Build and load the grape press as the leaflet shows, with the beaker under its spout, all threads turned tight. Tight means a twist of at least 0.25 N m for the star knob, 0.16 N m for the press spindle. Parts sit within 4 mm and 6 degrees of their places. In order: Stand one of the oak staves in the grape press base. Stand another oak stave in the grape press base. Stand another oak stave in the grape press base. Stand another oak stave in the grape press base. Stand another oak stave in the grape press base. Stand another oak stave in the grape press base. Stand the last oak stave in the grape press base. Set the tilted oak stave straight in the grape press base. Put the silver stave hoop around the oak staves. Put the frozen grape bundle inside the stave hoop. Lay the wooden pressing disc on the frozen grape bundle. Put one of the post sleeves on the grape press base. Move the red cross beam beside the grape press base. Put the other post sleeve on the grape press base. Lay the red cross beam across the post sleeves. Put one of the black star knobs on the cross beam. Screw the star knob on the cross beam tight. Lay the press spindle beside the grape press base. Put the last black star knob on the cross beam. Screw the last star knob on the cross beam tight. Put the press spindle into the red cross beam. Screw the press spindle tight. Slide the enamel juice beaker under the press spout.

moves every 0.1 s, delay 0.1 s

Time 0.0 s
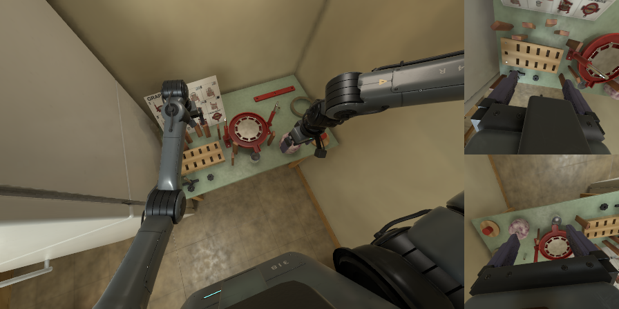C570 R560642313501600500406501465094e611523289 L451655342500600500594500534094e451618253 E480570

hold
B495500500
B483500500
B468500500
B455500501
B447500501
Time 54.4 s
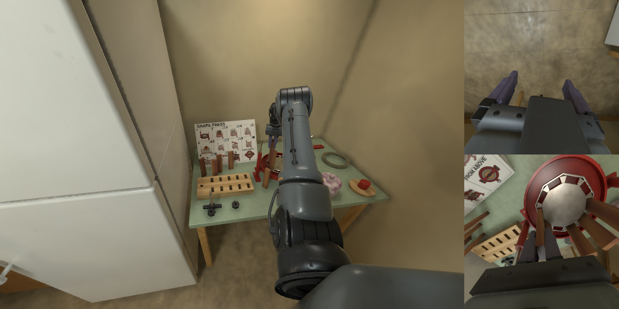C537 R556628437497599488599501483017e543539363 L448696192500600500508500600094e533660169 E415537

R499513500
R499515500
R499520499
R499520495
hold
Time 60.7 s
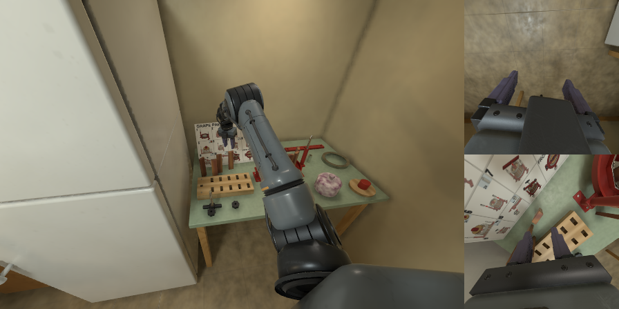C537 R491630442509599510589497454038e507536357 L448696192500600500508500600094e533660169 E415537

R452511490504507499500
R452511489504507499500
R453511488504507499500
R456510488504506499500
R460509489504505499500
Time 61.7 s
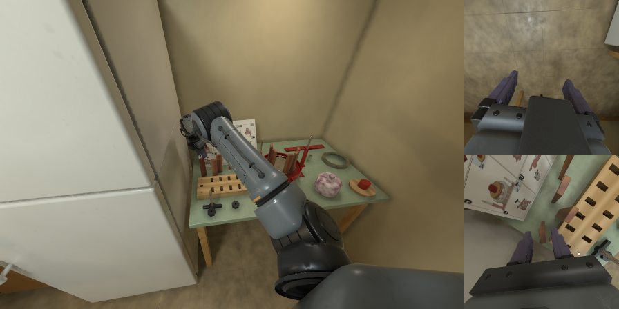C537 R454639432515597519578500438038e484547350 L448696192500600500508500600094e533660169 E415537

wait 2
R500512500500501499500
R500523500500503499500
R500528499500503500500
R499526500500503500500
R500521500
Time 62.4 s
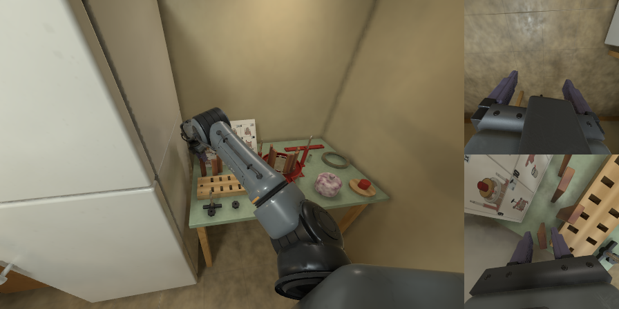C537 R454647432516597519577500436038e483553351 L448696192500600500508500600094e533660170 E415537

R500514500500501500500
hold
R500502500
hold
R499500500500501500462
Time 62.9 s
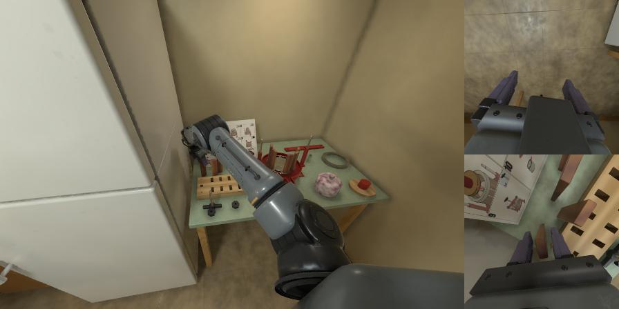C537 R454654432517597518575499434038e483558353 L448696192500600500508500600094e533660169 E415537

hold
hold
hold
hold
hold
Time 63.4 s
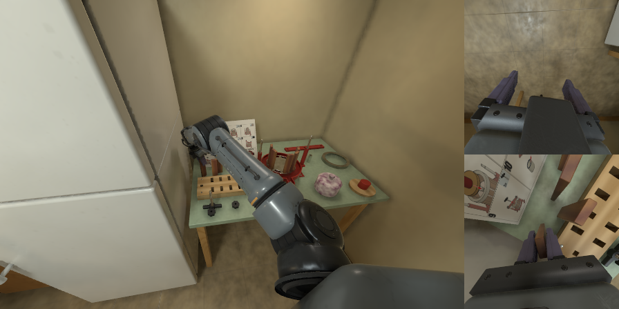C537 R454654432517597518574499433018e483558353 L448696192500600500508500600094e533660169 E415537

R500497500
R500481500
R500463500
R500452500500499500500e502469490
R502448501e503470490
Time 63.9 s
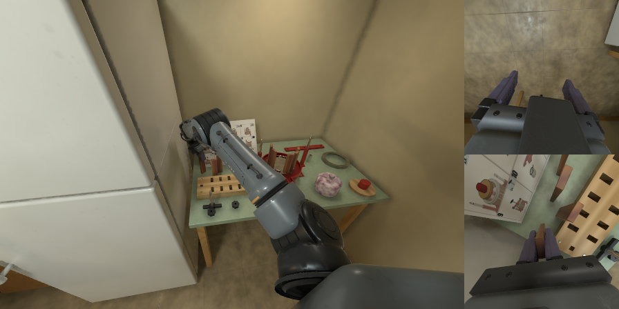C537 R454643432516597518575500433017e483552351 L448696192500600500508500600094e533660170 E415537

R507448502499497500500e508470492
R513450505499495500500e512472494
R523455508498491500500e517474497
R531461511497487500500e521476499
R538473513497484500500e523481503
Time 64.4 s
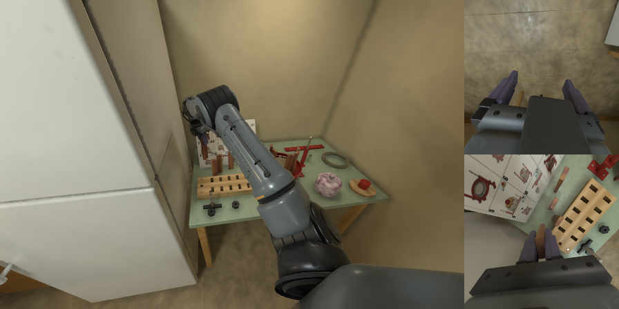C537 R461616435514597518582499443017e489536347 L448696192500600500508500600094e533660169 E415537

R542484515497483501500e524486505
R544493515497482501500e524492508
R544498515498482501500
R544503515498482501500
R544505514498482500500
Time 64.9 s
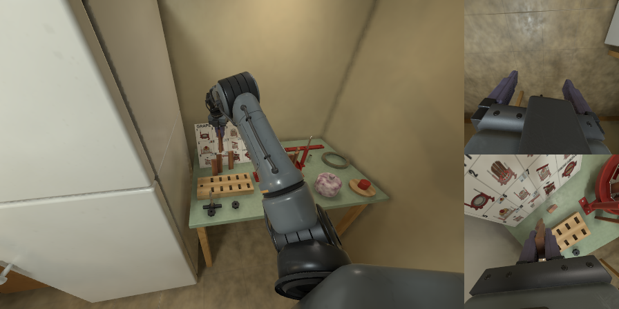C537 R485610443507598517596498473017e502529350 L448696192500600500508500600094e533660169 E415537

R544505513499482500500
R544505512499482501500
R544505511499481501500
R545505509499481501500
R545505508499482501500
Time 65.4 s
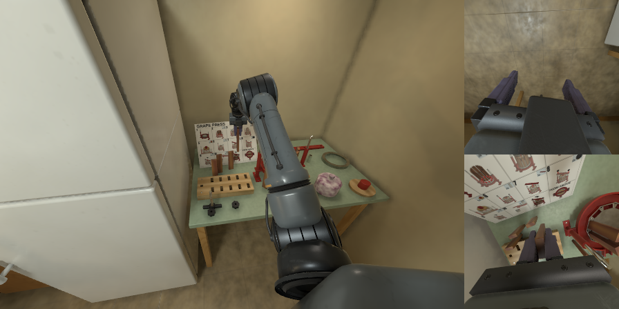C537 R509613450500599515600499508017e515531357 L448696192500600500508500600094e533660170 E415537

R545505507500482501500
R545505505500482501500
R545505503500482502500
R545505502501482502500
R546505501501482501500
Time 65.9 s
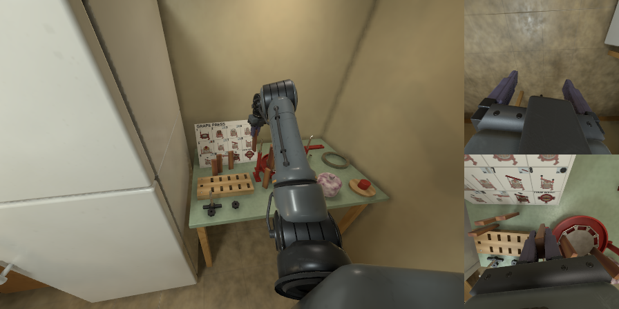C537 R534616453492599514591501542017e531535361 L448696192500600500508500600094e533660170 E415537

R546505500501482501500
R546505499501482501500
R546504499502481501500
R546504498502481502500
R546505498502482502500
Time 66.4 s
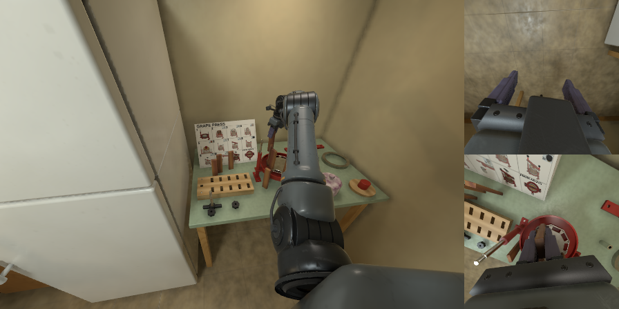C537 R559618453485598513570501571017e550543363 L448696192500600500508500600094e533660170 E415537

R545506498502483501500e535521496
R541507499503484501500e529521496
R534509499503486501500e523521497
R520513500501492500500e511513499
R506514500500498500500e502504500
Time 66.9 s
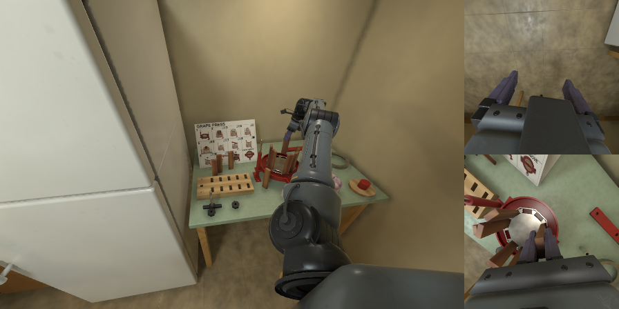C537 R581623451479597511547500588017e568555362 L448696192500600500508500600094e533660170 E415537

R500509500e499499500
hold
hold
hold
hold
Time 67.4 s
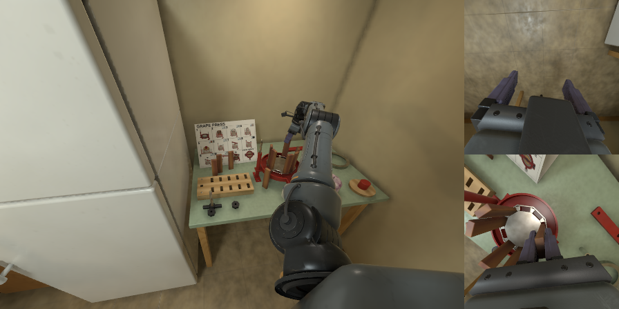C537 R582626451479597511546500589017e568556362 L448696192500600500508500600094e533660169 E415537

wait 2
R499507501500499501500
R498514502e501506501
R498516501e499503501
R500515501e499503501
R500515501
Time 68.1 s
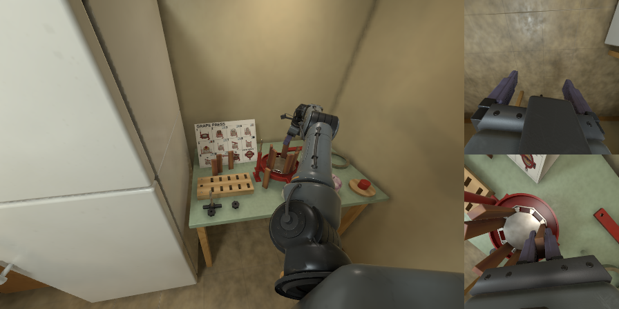C537 R581630452478597511546500589017e568558362 L448696192500600500508500600094e533660169 E415537

R499520500
R497521498
R494519498
hold
hold
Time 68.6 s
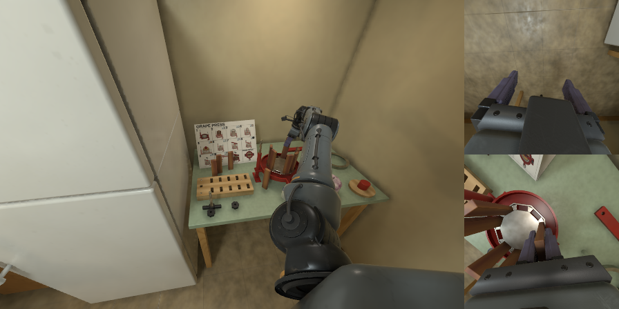C537 R583632452478597510546501589018e568560362 L448696192500600500508500600094e533660169 E415537

R494506500
R494498500
R496492500
R499487500
R501490501
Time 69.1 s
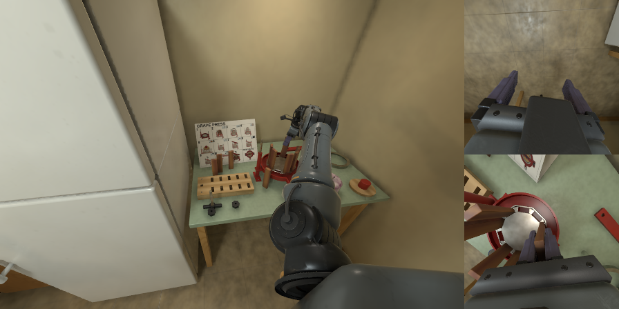C537 R581631452478597511546500589017e568557362 L448695191500600500508500600094e533660170 E415537

hold
R499500499
hold
hold
hold
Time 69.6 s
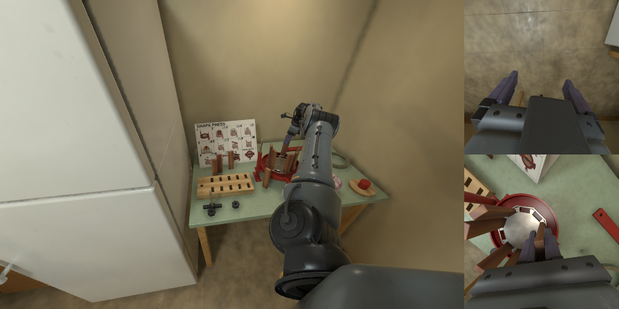C537 R581628452478597511546500589017e568556362 L448695192500600500508500600094e533660170 E415537

hold
R501502500499500498500
R502503500498500496500
R501503500498500496500
hold
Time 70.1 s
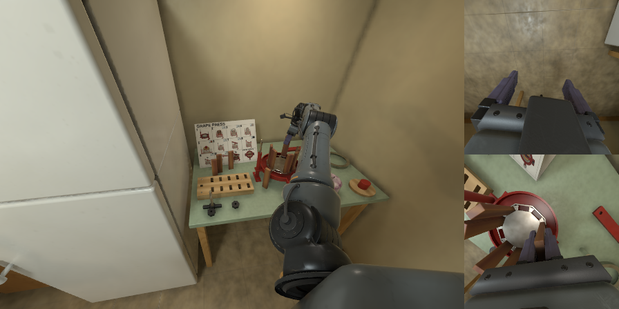C537 R582629452482598509546500589017e567557363 L448696192500600500508500600094e533660169 E415537

R501500500499500499500
R501501500
R500505500
R499509500
R499510500
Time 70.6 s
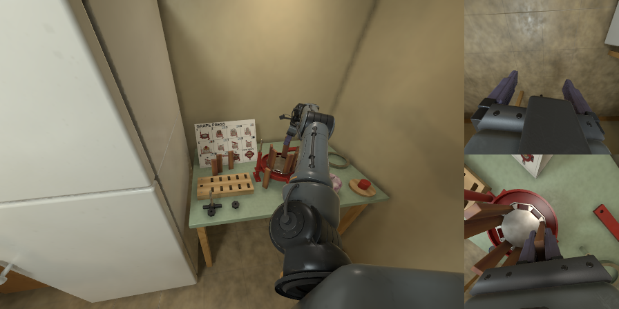C537 R582631452483598508546501589017e566558363 L448696192500600500508500600094e533660169 E415537

R500509500
hold
R500502500
hold
hold
R500503500
